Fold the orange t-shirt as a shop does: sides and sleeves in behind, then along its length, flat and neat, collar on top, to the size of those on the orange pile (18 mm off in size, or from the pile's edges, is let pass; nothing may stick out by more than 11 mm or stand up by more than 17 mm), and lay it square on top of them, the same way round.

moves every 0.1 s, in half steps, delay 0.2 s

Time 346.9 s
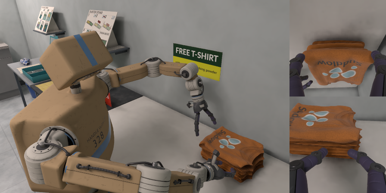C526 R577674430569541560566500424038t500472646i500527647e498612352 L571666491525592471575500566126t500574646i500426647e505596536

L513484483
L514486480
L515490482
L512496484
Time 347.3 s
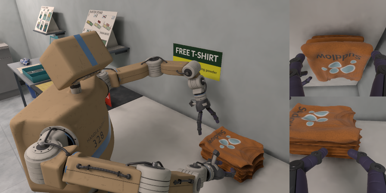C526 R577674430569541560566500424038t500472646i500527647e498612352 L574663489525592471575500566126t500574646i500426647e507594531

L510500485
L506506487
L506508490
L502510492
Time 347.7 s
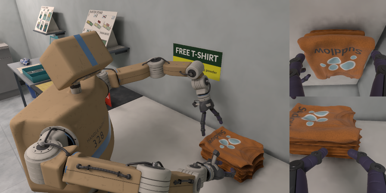C526 R577674430569541560566500424038t500472646i500527647e498612352 L577663485525592471575500566126t500574646i500426647e509594525

L501510495
L500510496
L498510497
L495508499
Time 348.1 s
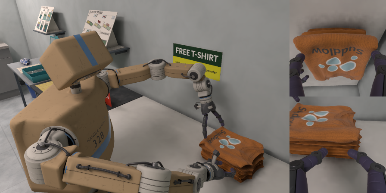C526 R577674430569541560566500424038t500472646i500527647e498612352 L579665484525592471575500566126t500574646i500426647e510595522

L495506499
L495506499
L496506498
L496506498
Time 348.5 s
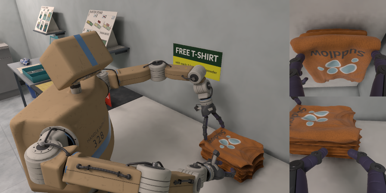C526 R577674430569541560566500424038t500472646i500527647e498612352 L579667484525592471575500566126t500574646i500426647e510596521

L495506499
L496506500
L496506500
L495502499
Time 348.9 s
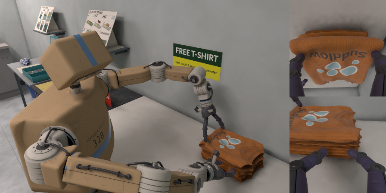C526 R577674430569541560566500424038t500472646i500527647e498612352 L579669483525592471575500566126t500574646i500426647e510597521

hold
hold
L495492499
L495488499
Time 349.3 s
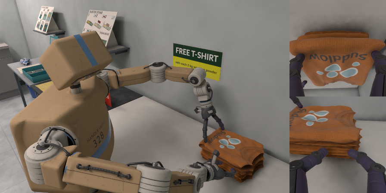C526 R577674430569541560566500424038t500472646i500527647e498612352 L579670483525592471575500566126t500574646i500426647e510598521

L496484500
L496484500
L493484500
L493484500
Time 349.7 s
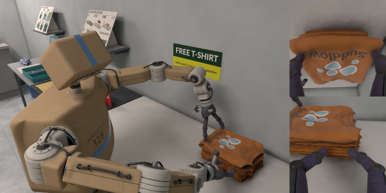C526 R577674430569540560566500424038t500472646i500527647e498612352 L580668484526592471575500566126t500574646i500426647e510597521

L494484501
L494486501
L490486503
L487486505
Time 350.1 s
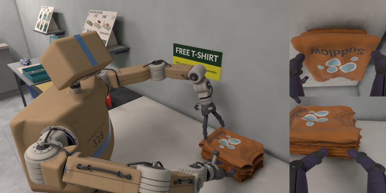C526 R577674430569540560566500424038t500472646i500527647e498612352 L579666484526592471575500566126t500574646i500426647e510596522

L483486510
L481488516
L477488520
L475488521
